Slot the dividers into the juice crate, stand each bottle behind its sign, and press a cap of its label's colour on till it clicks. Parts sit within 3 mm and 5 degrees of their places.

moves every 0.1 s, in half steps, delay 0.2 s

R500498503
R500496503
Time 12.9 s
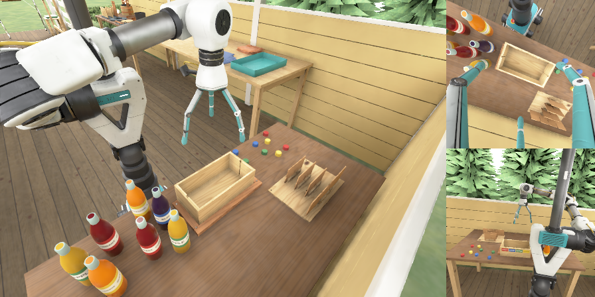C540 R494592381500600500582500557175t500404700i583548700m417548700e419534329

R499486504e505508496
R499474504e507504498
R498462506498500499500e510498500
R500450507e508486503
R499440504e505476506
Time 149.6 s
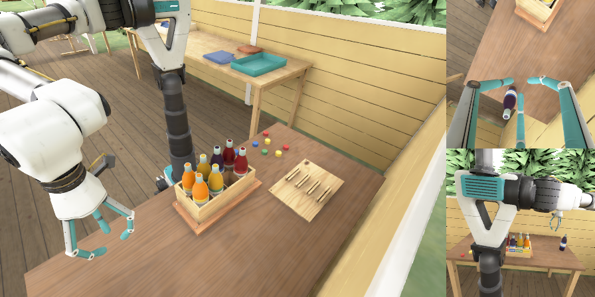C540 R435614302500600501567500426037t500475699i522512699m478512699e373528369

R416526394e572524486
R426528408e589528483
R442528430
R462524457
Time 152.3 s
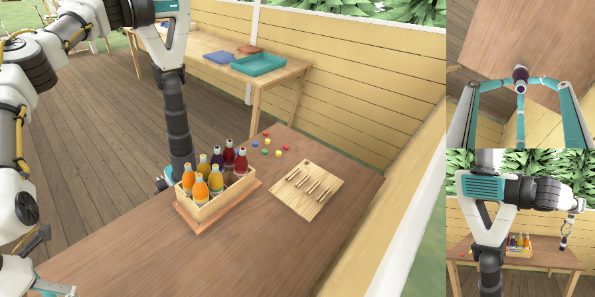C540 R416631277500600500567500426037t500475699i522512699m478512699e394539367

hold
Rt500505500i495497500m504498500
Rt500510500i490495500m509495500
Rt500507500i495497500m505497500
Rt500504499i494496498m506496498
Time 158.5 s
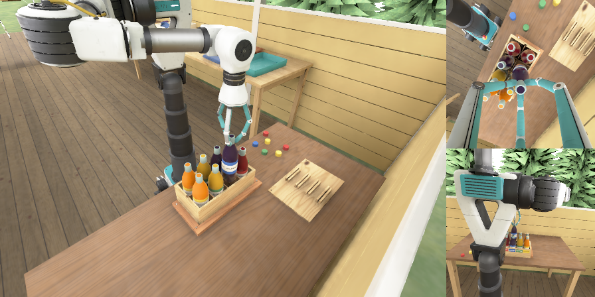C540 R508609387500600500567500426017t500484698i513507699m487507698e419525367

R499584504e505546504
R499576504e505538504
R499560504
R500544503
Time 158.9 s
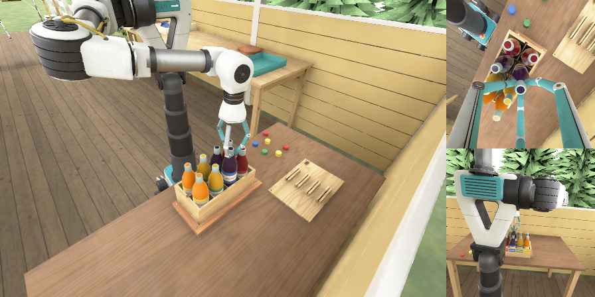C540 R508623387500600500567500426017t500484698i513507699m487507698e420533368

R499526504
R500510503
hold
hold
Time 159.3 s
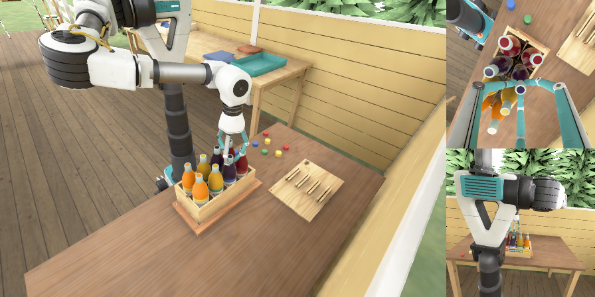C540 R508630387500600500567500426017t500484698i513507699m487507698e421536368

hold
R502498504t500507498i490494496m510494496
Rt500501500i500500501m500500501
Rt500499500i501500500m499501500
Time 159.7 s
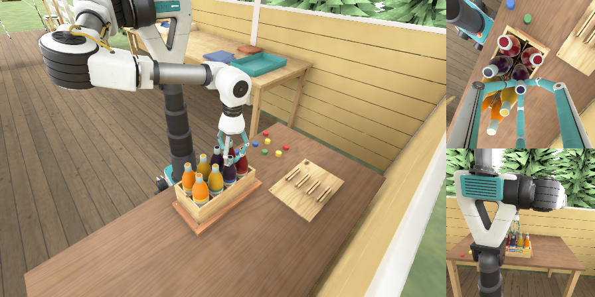C540 R508630386500600500567500426018t500484699i514508699m487507698e421536368

Rt500499500i501501500m499501500
Rt500498499i501501499m499501499
Rt500498500i502501500m498501500
Rt500494500i506503500m495503500
Rt500493501m495503501
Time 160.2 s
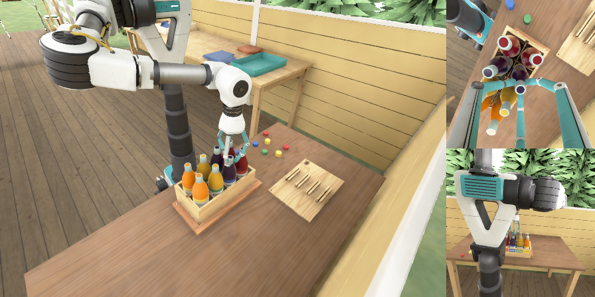C540 R509630387500600500567500426023t500481699i515509699m485509699e421536368

Rt500493501i504503500m496503501
Rt500499500
Rm499501500
Rm499500500
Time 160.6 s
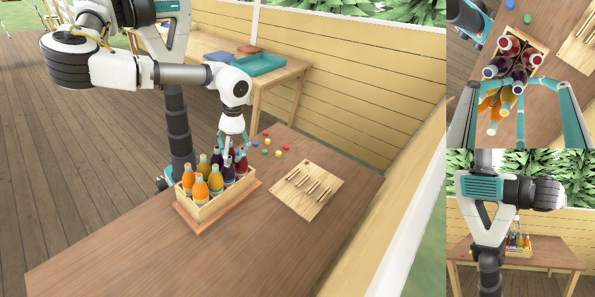C540 R509630387500600500567500426037t500473700i521512699m480512700e421536368

Rt500501500
R500494503
R499484502
R500468503
R500450503
R499436504
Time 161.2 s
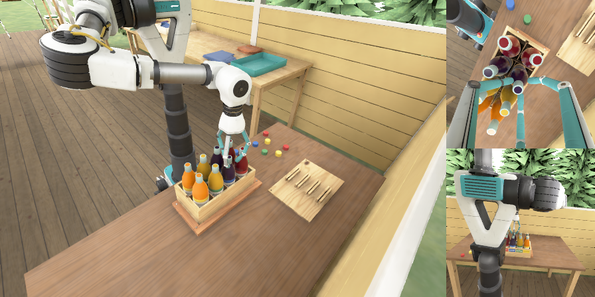C540 R508628387500600500567500426037t500475699i521513700m479512700e421535368

R499434504
R500440503
R500456503e497472498
hold
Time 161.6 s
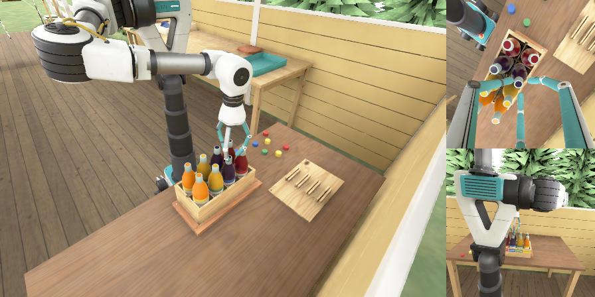C540 R508619387501600500567499426037t500475699i521513700m479512700e420531367

R500488503
hold
hold
hold
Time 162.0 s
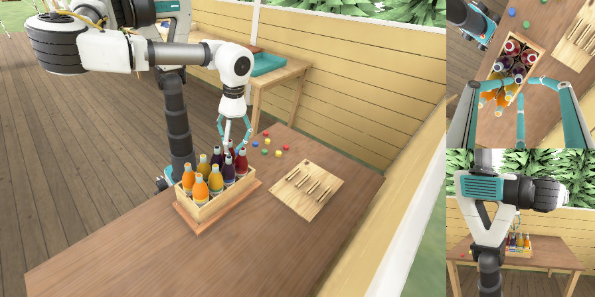C540 R508615387500600500567500426037t500475699i521513700m479512700e420528367

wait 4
R500500503 B499502500
B497511500
B493524500
B490537500
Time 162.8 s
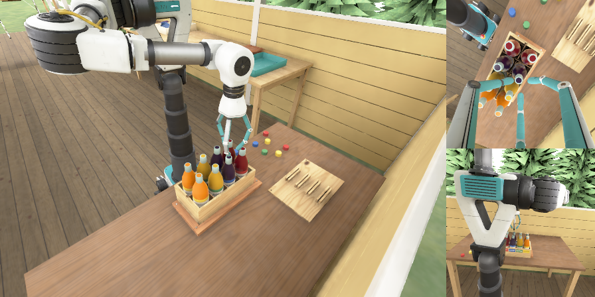C540 R508615387500600500567500426037t500475699i521513700m479512700e421528369

R512496514 B487547500
B485554500
B483558500
B482559500
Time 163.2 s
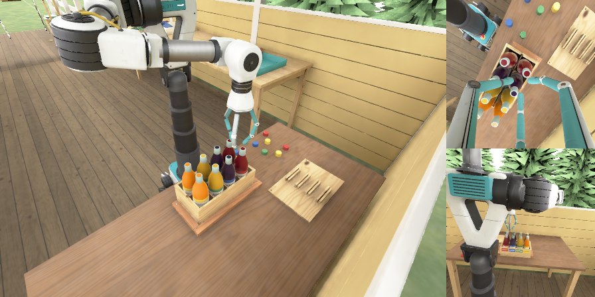C540 R520615401500600500567500426037t500475699i521513700m479512700e436528384

B483557500
B484553500
B486546501
B489538501
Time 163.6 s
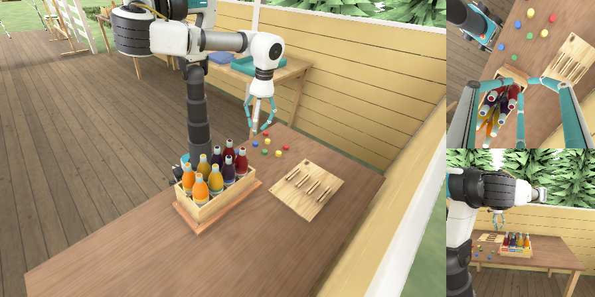C540 R538615423500600499567500426037t500475699i521513700m479512700e451528405

B492528500
B495517500
hold
hold
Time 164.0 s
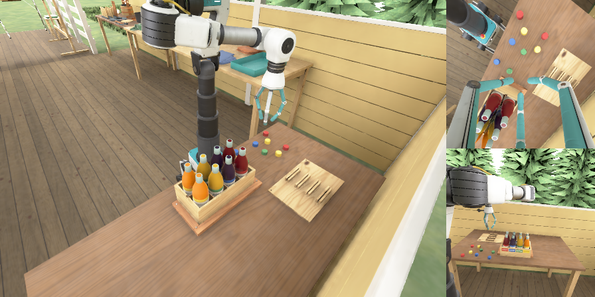C540 R548615435500600499567500426037t500475699i521513700m479512700e458528415

hold
hold
hold
hold
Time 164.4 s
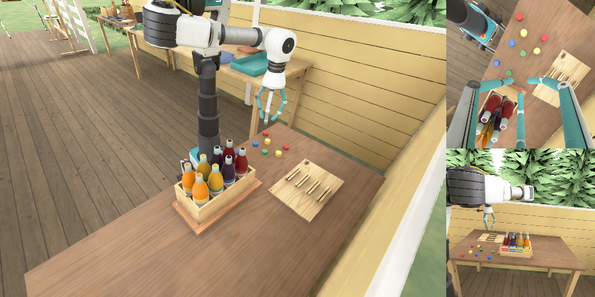C540 R547615434500600500567500426037t500475699i521513700m479512700e458528415

hold
hold
hold
hold
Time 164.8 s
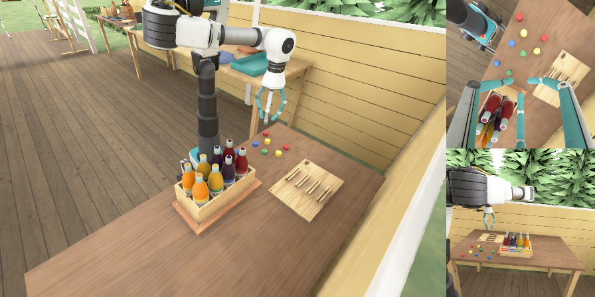C540 R548615435500600500567500426037t500475699i521513700m479512700e459528415

R513510512t500498500i502501500m498501500
R529526524t500496500i504502500m496502500
R552546538
R569560548i502501500
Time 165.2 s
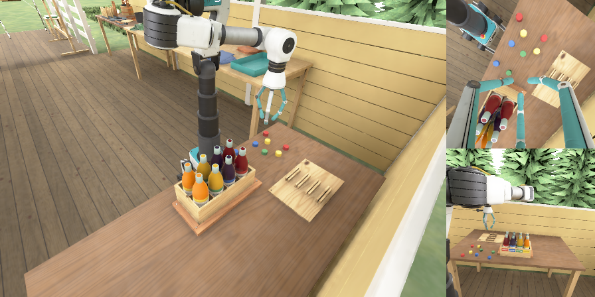C540 R548615435500600500567500426037t500475699i522513700m478512700e460528415

R579570555
R585576560e590550539
R585578560e591548545
R585580560e589550551
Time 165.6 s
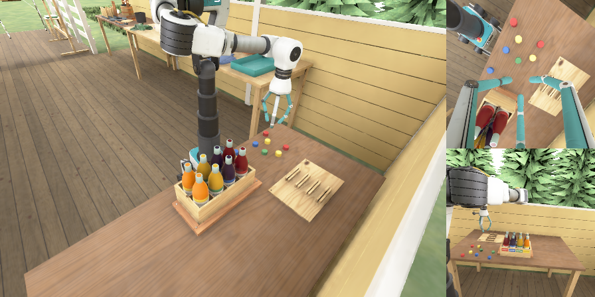C540 R559626443500600500567500426045t500471699i525515700m475514700e475537421

R581586559e581556555
R577588557e578558560
R571596552e574562564
R566600546e565566567
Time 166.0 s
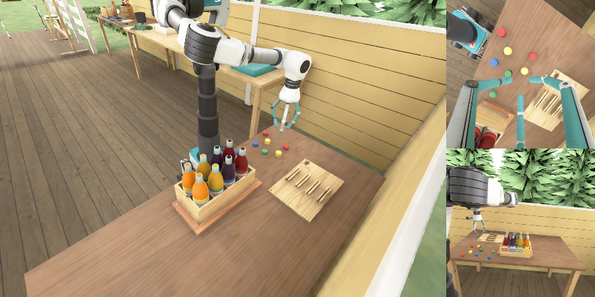C540 R573640452499600500567500426045t500471699i525515700m475514700e490545430

R553606539e555566567
R540604530e541566562
R525590521e529554551
R513570512e517542537
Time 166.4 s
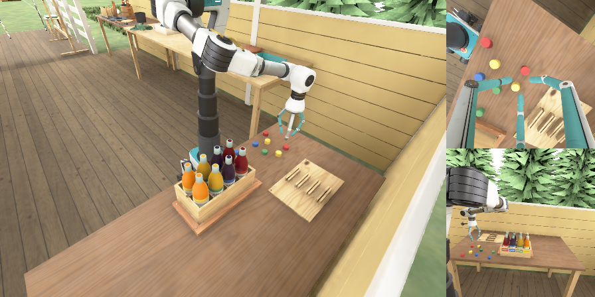C540 R584657459499600500567501426045t500471699i525515700m475514700e500556441

R505542506e509524522
hold
hold
hold
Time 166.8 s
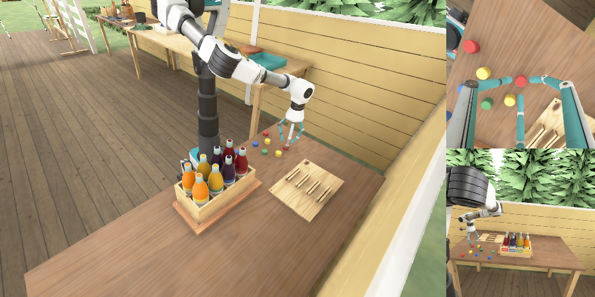C540 R586668461500600500567500426045t500471699i525515700m475514700e502561446

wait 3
R500498503
R502498504
hold
hold
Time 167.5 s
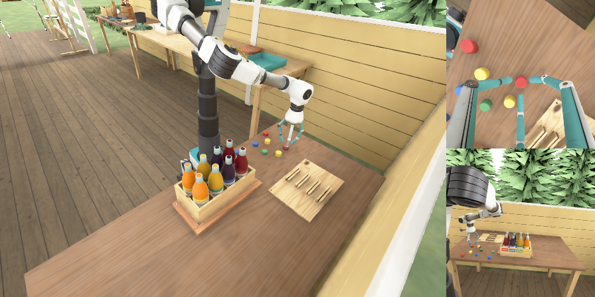C540 R586669461500600500567500426045t500471699i525515700m475514700e502561446

hold
hold
R499512502
R499526502
R499534502
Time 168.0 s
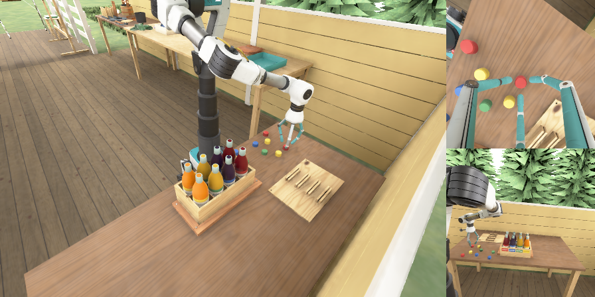C540 R586669461500600500567500426045t500471699i525515700m475514700e502561446

R499532502
R500522503
hold
hold
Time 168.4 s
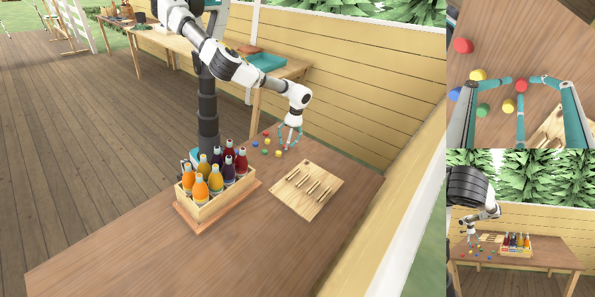C540 R586675461500600500567500426045t500471699i525515700m475514700e503565448

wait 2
Rt500504500i496497500m505498500
hold
Rt500504500i496497500m505497500
Rt500504500i495498500m504497500
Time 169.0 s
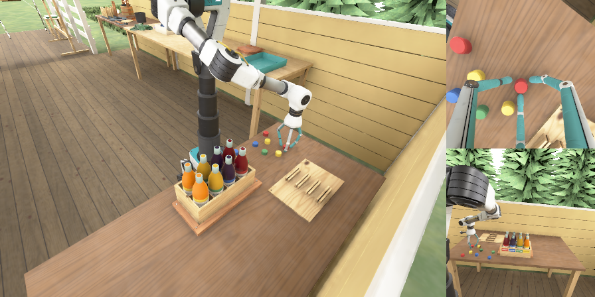C540 R586675461500600500567500426040t500473699i523513700m477513700e503565449

Rt500504500i495498500m504497500
Rt500504500i495498500m505497500
Rt500504500i495497500m505498500
Rt500505499i493496498m507496498
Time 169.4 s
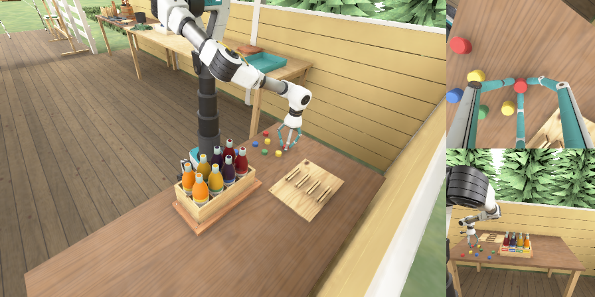C540 R586675461500600500567500426029t500478699i518511700m482510700e503565449

Rt500515495i480488492m520489492
Rt500524490i468482484m532482484
R498488499t500526490i466480483m534480483
R495470496
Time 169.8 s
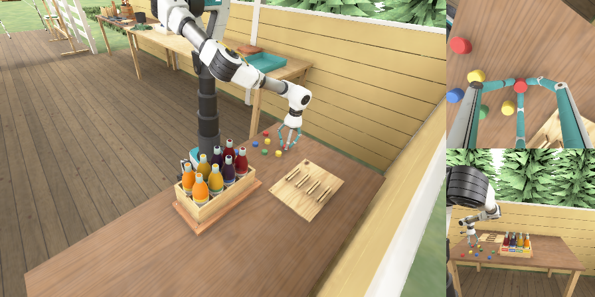C540 R586675461500600500567500426025t500480699i517510700m484509700e503565449

R483444485t500524491
R468422472e465452440
R452406457e448440425
R440398446e436434421
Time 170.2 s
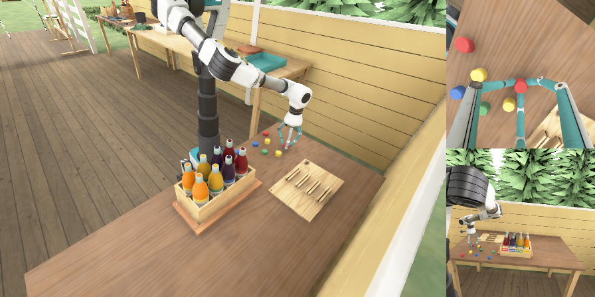C540 R585670460500600500567500426024t500481698i516510699m484509699e500561443

R434396442e427436424
R432394440e425434430
R429398438e418436435
R427400437500500500500e417438441
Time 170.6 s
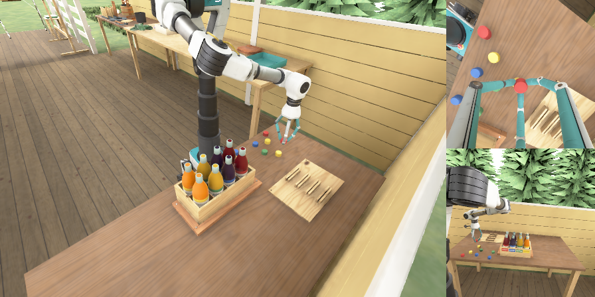C540 R575654451501600500567499426024t500481698i516510699m484509699e488550430

R424404432e415440447
R420410429e408440453
R417416427499500502500
R415424423497500500500
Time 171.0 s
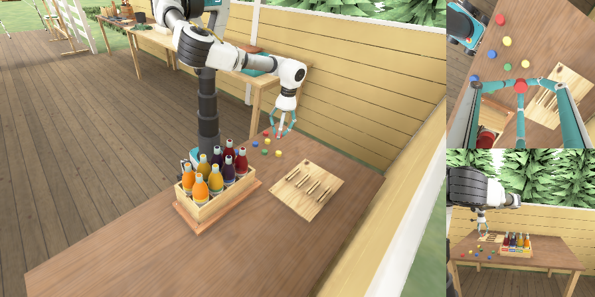C540 R563638439501600499567499426024t500481698i516510699m484509699e473540420

R412434421
R408442415
R404452415e394468482
R402460413e395470488
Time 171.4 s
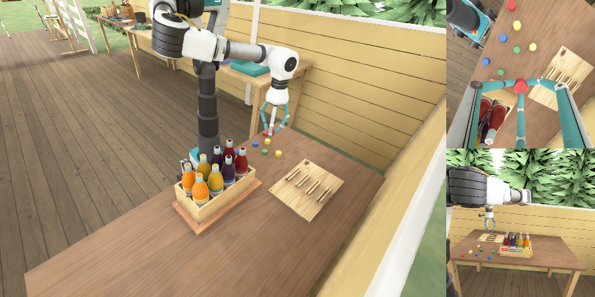C540 R549626426502600498567498426024t500481698i516510699m484509699e456533415

R401466412498500499500e399474493
R403468412
R412472421t500523492i466481483m534480483
R425476433499500502500
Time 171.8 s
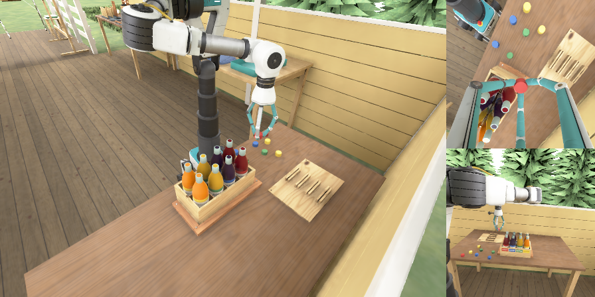C540 R533619411502600498567497426024t500481698i516510699m484509699e439528413

R447492454
R472514474
R489524492
hold
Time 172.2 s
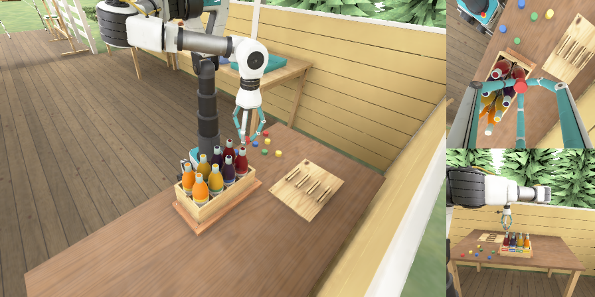C540 R521617400502600498567497426024t500481698i516510699m484509699e430527414

R500508503
hold
hold
hold
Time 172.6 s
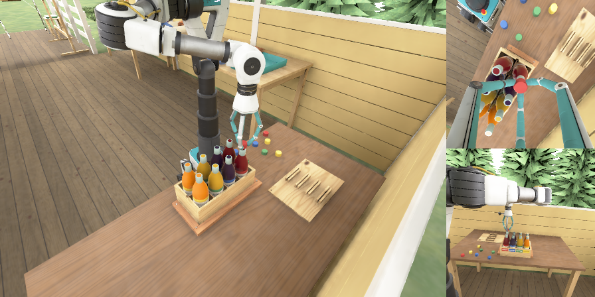C540 R520620399502600498567497426024t500481698i516510699m484509699e430529414

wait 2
R502502501498500499500
R502508501
R502514501
R502516501
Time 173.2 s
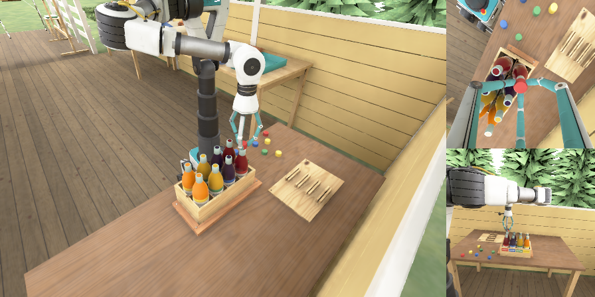C540 R520621399502600497567496426024t500481698i516510699m484509699e430529414

R502520501i466480483m535481482
R500524503
R500528503e502512501
R502530504e502512501
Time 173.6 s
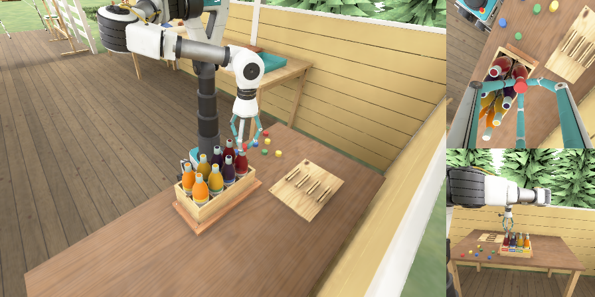C540 R520624398502600497567496426024t500481698i516510699m484509699e430530414

R502528504e502512501
R499532504e502516501
R500522503t500525491i467481484m533481484e500506500
R500508503
